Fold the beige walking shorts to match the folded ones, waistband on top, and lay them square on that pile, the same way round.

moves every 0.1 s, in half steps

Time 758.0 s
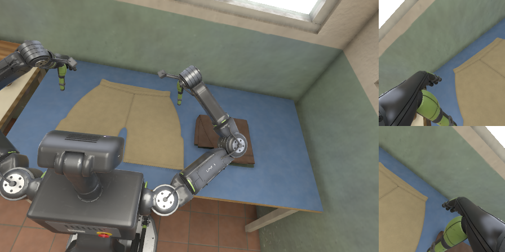C554 R523685423500600500505500600096t515488623i521606624m504606625r487607622l472604602e573675356 L406682420501600500494500400096t515512623i521394624m504394625r487393622l472396602e347671361

R501498498 L501498498
B500497500
B500488500
B501476500
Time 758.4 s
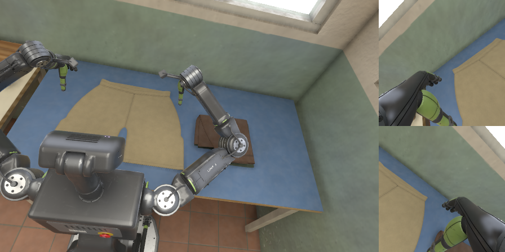C554 R525685422500600500505500600096t515488623i521606624m504606625r487607622l472604602e575675355 L408683420501600500495500400096t515512623i521394624m504394625r487393622l472396602e349671361

B502464500
B502455499
B502448499
B502442499
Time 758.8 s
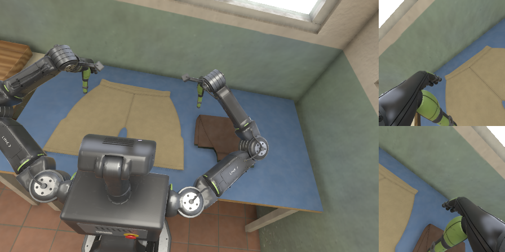C554 R548685422500600500505500600096t515488623i521606624m504606625r487607622l472604602e594676355 L431682420500600500494500400096t515512623i521394624m504394625r487393622l472396602e368671362

B502439500
B502439500
B502442500
B502446499
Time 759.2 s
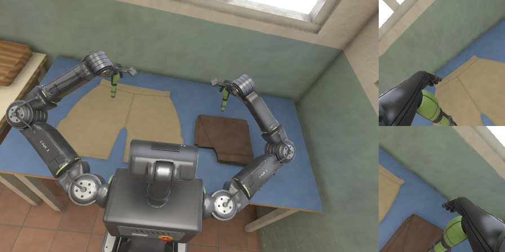C554 R575685421500600500505500600096t515488623i521606624m504606625r487607622l472604602e621675354 L458682419500600500494500400096t515512623i521394624m504394625r487393622l472396602e395671361

B502453499
B502461500
B501471500
B501482500
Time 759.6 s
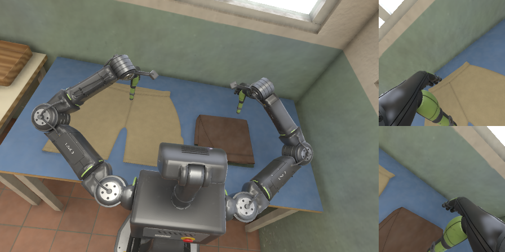C554 R591685421499600500506500600096t515488623i521606624m504606625r487607622l472604602e639675354 L474682419500600500494500400096t515512623i521394624m504394625r487393622l472396602e413671361

hold
hold
hold
L499498497
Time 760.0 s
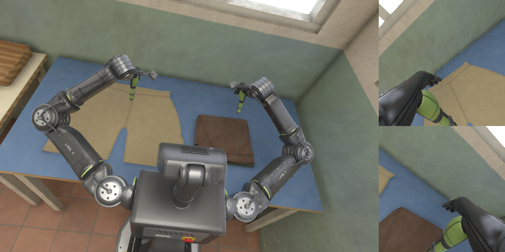C554 R590685421500600500505500600096t515488623i521606624m504606625r487607622l472604602e640675354 L473683419501600500494500400096t515512623i521394624m504394625r487393622l472396602e414671361

hold
hold
hold
hold
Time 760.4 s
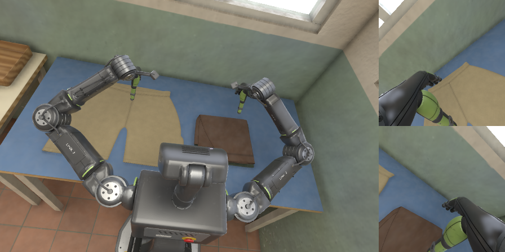C554 R591685421500600500506500600096t515488623i521606624m504606625r487607622l472604602e640675354 L474682419500600500494500400096t515512623i521394624m504394625r487393622l472396602e414671361

R497498496t500501500i500499500m500499500r500499500l500499500 Lt500499500i500501500m500501500r500501500l500501500
R491504491500496500500t500512501i500488501m500488500r500488500l500491505 L503504504502506501500t500489501i500512501m500512500r500512500l500509505
R486510484500490500500t500512501i500486501l500492504 L508512511504510502500t500488501i500514501r500512500l500508504
R480516477500486500500t500514501i500487501m500488500r500489500 L512518517503514504500t500486501i500513500m500512500r500512500
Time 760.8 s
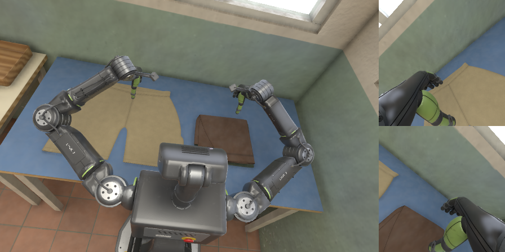C554 R588687419500600500501500600080t515499624i521593625m504595625r488596622l472596607e641676354 L475684421500600502489502401080t515501624i521407625m504405625r488404622l472404607e415672361

R473518473500482500500t500513500i500488500m500488500r500488500l501489503 L516520521504520504500t500487500i500512500m500512500r500512500l501511503
R467524468500478500500t500512500i500489500m500488500r500488500l500487502 L517524524506524505500t500488500i500512500m500512500r500512500l500513502
R462528463500476500500t500511500i500490500m500488500r500489500l500489501 L519530529506526505500t500488500i500510500m500512500r500512500l500511501
R459532457500472500500t500505500i500499500m500499500l500496499 L521534535508528506500t500496500i500505500m500505500r500505500
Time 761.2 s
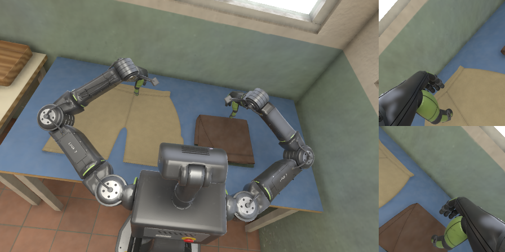C554 R581693412500600500483500599052t515513625i521580626m504581625r488582622l473581610e643679352 L479691428496600506470505405051t515486625i521421625m504419625r488419622l473420610e416676363

R453536455500470500500t501518498i500492499m500496499r500495500l500499499 L524538537510532507500t500497500i500503500m500505500r500505500
R452536454499468502500t500501500i500498500m500499500 L525540539509534509500t500501500i500501500m500501500
R451536451499468502500t501515497i500489498m500492499 L525540539507534508500t500491499i500505499m500503499
R452536452500468500500t499494500i500501500m500497500 L525540539508534506500t500498500i500501500m500501500
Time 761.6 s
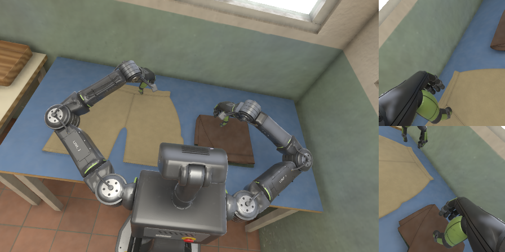C554 R570702402500600500460500592035t516525623i521572625m504577625r488578622l473580609e644684351 L485700437492599514447508416044t515482624i521425625m504422625r488422622l473420609e418681367

R452536452500468500500 L523538538510534507500t500491499i500505500m500504500
R450536453500468500500 L524538537510534507500t500502500i500498500m500500501
R450538453499468502500t500496501 L523540538510534507500i500498500e518520518
R452538454499470502500 L523540538510534507500m500499500e522516520
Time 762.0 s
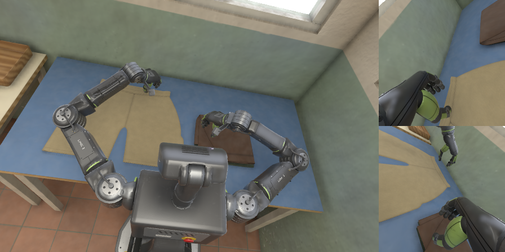C554 R559710392500600500439500579046t515516624i521577625m504577625r488578622l473580609e643688353 L490709447491597523426509433044t515482624i521424625m504423626r488422622l473420609e422686371

R452538452500470500500 L525540539509534509500
R451536451500468500500 L525538539509534509500
R452536452500468500500 L523538538508534506500
R452538454500468500500 L523538538508534506500
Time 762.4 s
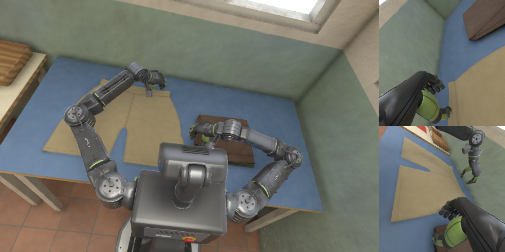C554 R548719382500600501422500562046t515516625i521577625m504577625r488578622l473580609e640692356 L495718456493595531411508455045t515483624i521423625m504423625r488422622l473420609e429690376

R450538453500468500500 L523540538510534507500
R452536452499468502500 L523538538510534507500
R452536452499470502500 L523538538509534509500
R456532458500472500500 L521534535509532509500
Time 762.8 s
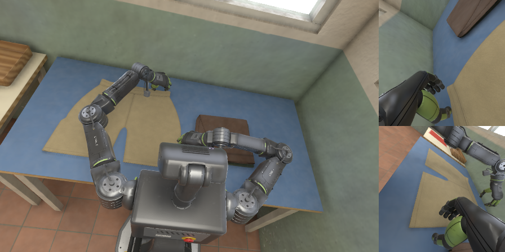C554 R537727372500600500409500542046t515516625i521577625m504577625r488578622l473580609e634698362 L501727465496592538402504480045t515483624i521423625m504423625r488422622l473420609e439695382

R461530461500474500500e469516522 L518530531508528506500
R466526465500478500500e475512519 L515526528506524505500
R472522471500482500500 L513520522506522505500
R478516476500486500500 L512516517506518505500
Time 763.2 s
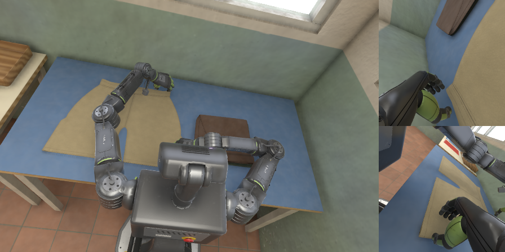C554 R530733365501600500404500527046t515516625i521577625m504577625r488578622l473580609e628701367 L504733472500591542400501498045t515483624i521423625m504423625r488422622l473420609e450697386

R482512482500488500500 L509514513504512504500
R490506488 L505506507502506501500
R497500496499498502500
R499498497
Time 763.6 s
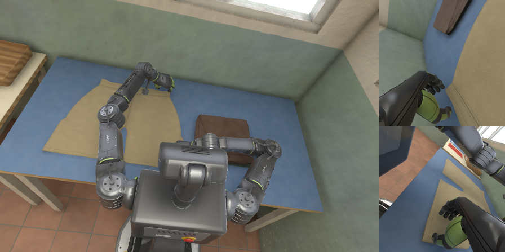C554 R528735364500600500403500523046t515516625i521577625m504577625r488578622l473580609e626702368 L505735473501590543400500502045t515483624i521423625m504423625r488422622l473420609e455698387

L499496497502500501500
hold
L499498497
hold
hold
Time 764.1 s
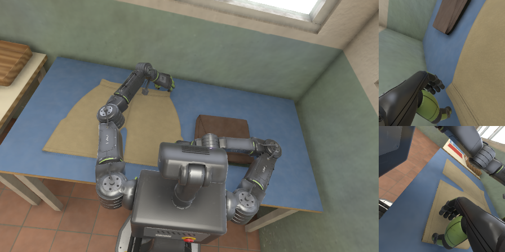C554 R528735364500600500403500523046t515516625i521577625m504577625r488578622l473580609e626702368 L505734473501590544400500502045t515483624i521423625m504423625r488422622l473420609e454698387

L500496496
R501496498
hold
hold
hold
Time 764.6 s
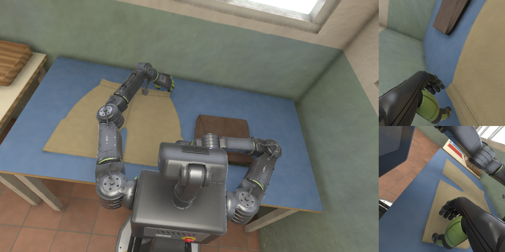C554 R528734364500600500403500523046t515516625i521577625m504577625r488578622l473580609e626702368 L505734473501590544400500502045t515483624i521423625m504423625r488422622l473420609e454698387

R501504498 L502500496
R501508498 L504506497499500497500
R501512498 L504512497
R503516499 L504516497499500497500
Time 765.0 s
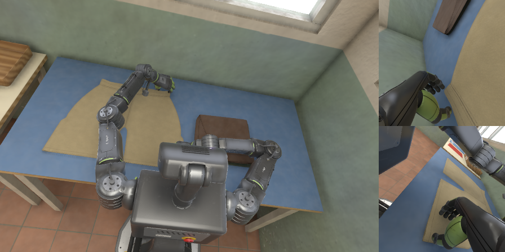C554 R528737364500600500403500523046t515516625i521577625m504577625r488578622l473580609e626704368 L506737473502590543400501502045t515483624i521423625m504423625r488422622l473420609e454699387

R505518498 L503518499500500496500
R504520497 L503518499500500496500
R504520497501500498500 L502518496500500496500
R503518499 L502516496
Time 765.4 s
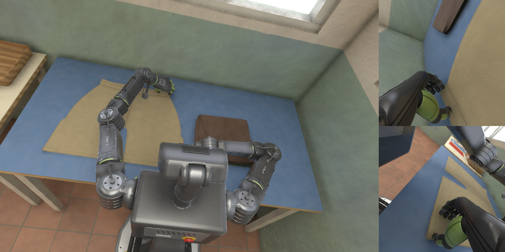C554 R529741364501600500403501523046t515516625i521577625m504577625r488578622l473580609e627706366 L506741473505590543400505502045t515483624i521423625m504423625r488422622l473420609e454702386

R503514499 L501512498501500498500
R501508498 L504510497501500498500
R501502498
hold
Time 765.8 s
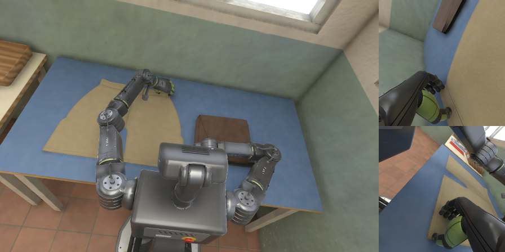C554 R530743364500600500403500523046t515516625i521577625m504577625r488578622l473580609e628708366 L507743473506590544400506502046t514484624i521423625m504423625r488422622l473420609e454704386

R501500498
hold
Rm500500501 Lt501499501
Li500499501
hold
R501504498 Lt501499500
R501506498m500501500
R501506498m500501500
R501508498i500501501
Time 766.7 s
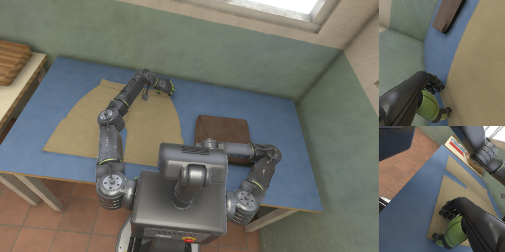C554 R529743364500600501403500523046t515516625i521577625m504577625r488578622l473580609e628708365 L507743473506590544400505502046t515484625i521423626m504423625r488422622l473420609e454704386

Li501499499
hold
Lt502498500
Rt501501500
R500506500t500506500i500494500m500496501r500495500l500495500 L498502499t501494500i500504500m500505500r500505500l500504500
R498504499 L496502498
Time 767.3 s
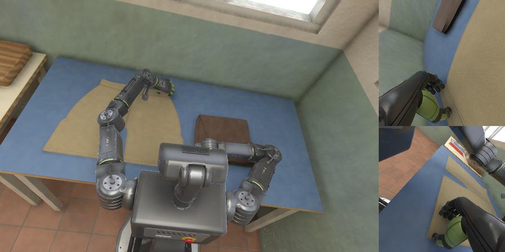C554 R529743364499600501403499523044t515517625i521576626m504576625r488577622l473579609e628708365 L507743473506590544400505502045t515484625i522423625m504424625r488423622l473421609e454704386

R496504500i500494500m500495500r500495500l500495500 L494502499m500505500r500505500
R496504500t500505500i500493500m500494500r500495500l500495500 L494502499t500494500i500504501m500505500r500505500l500504500
R496504500t500505500i500493500m500494500r500495500l500495500 L494502499t500495500m500505500r500505500
R496504500t500505500i500493500m500495500r500495500l500495500 L494502499t500495500i500505500m500505500r500505500l500504500
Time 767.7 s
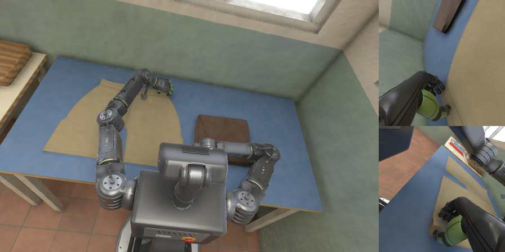C554 R528743364500600501403499523031t515523625i521570626m504570626r488570622l473572609e626708366 L506742473506590544400505502034t515478625i521427626m504431625r488430622l473426609e454704386

R496506500t500505500i500492500m500494500r500495500l500495500 L494502499t500494500i500507500m500505500r500505500l500504500
R496506500t500505500i500492500m500494500r500495500l500495500 L494502499t500494500i500508500m500505500r500505500l500504500
R498506499t500506500i500491499m500494500r500494500l500495500 L494502499t500493500i500507500m500505500r500505500l500505500
R498506499t500506500i500490499m500494500r500494500l500495500 L494504499t500493499i500509499m500505500r500505500l500505500
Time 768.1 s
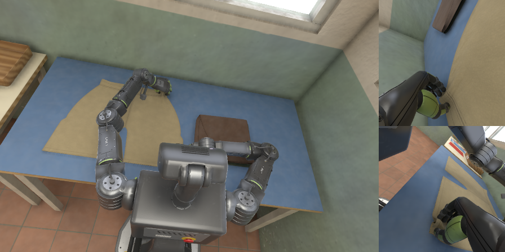C554 R526743364500600501403499523019t515529625i521563626m504563626r488564622l473566609e625708367 L505742473506590544400506502023t515473625i521433626m504437626r488437622l473431610e453704386

R496506498t500506500i500496499m500494500r500494500l500495500 L492504498t500493499i500509499m500506500r500505500l500505500
R496506500t500506499m500494499r500494500l500495500 L492502498t501494499i500508499m500506499r500505500l500506500
R496506500t500507499m500494499r500494500l500495500 L491502500t501495500i500507500m500506500r500505500l500506500
R496504498m500494500r500494500l500495500 L491502500t500495500i500507500m500505500r500505500l500506500
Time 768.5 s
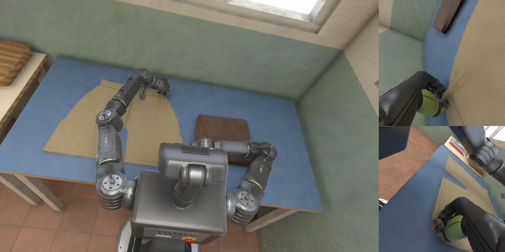C554 R525743365500600500403500523008t515534625i521558625m504557625r488556622l472559609e624708368 L503742473506590544400506502010t515467625i521440626m504444625r488443622l472438610e453704386

R496504500t500505500r500494500l500495500 L491502500t500495500i500507499m500505500r500506500l500506500
R496504500t500506500m500500499r500494500l500495500 L489504499t500493499i500509498m500507499r500506500l500506500
R496504498t500506499r500495499l500495500 Lt500492499i500508499m500507499r500506500l500506500
R498506499t501509497i500497499m501496499r500499499l500497500 L494504499t500496499i499502499m500507499r500505500l500506500
